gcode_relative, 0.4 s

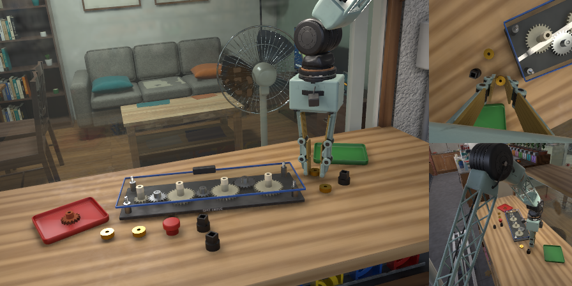R 649 336 33, 0 0 -100, 67 74 0, 28. Base. Camera -226 816 495, 91 -22 -36, -26 -96 -7

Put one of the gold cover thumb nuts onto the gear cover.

G91 G1 X6.2 Y27.2 Z53.0 A0.1 B-0.3 C20.8 S0.4
